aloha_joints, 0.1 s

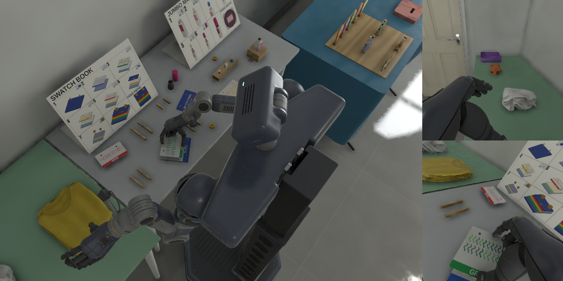R joints 60 36 -93 99 54 -56 7, 423 -41 854, -21 32 -92, 84 55 0, 48, tips 16 5 124, 16 91 125, 6 45 63, -10 43 56, -22 42 51. L joints 33 18 15 143 -19 -99 51, 302 486 1112, 62 27 -73, 22 -96 -17, 96, tips 15 12 123, 21 -106 124, 4 -106 125, -13 -107 122, -28 -104 102. Torso joints 619. Base. Camera -141 498 2226, 28 -41 -87, -77 -63 5
[0.568, 0.315, 0.259, 2.497, -0.323, -1.733, 0.889, 1.00, 0.015, 0.012, 0.123, 0.021, -0.106, 0.124, 0.004, -0.106, 0.125, -0.013, -0.107, 0.122, -0.028, -0.104, 0.102, 1.051, 0.625, -1.629, 1.726, 0.948, -0.982, 0.126, 0.50, 0.016, 0.005, 0.124, 0.016, 0.091, 0.125, 0.006, 0.045, 0.063, -0.010, 0.043, 0.056, -0.022, 0.042, 0.051, 0.619, 0.000, 0.000, 0.000]

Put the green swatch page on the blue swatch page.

[0.569, 0.315, 0.259, 2.498, -0.323, -1.733, 0.889, 1.00, 0.015, 0.012, 0.123, 0.021, -0.106, 0.124, 0.004, -0.106, 0.125, -0.013, -0.107, 0.122, -0.028, -0.104, 0.102, 1.058, 0.626, -1.634, 1.718, 0.962, -0.979, 0.105, 0.34, 0.016, 0.022, 0.124, 0.016, 0.073, 0.125, 0.006, 0.045, 0.063, -0.010, 0.043, 0.055, -0.022, 0.042, 0.051, 0.619, 0.000, 0.000, 0.000]
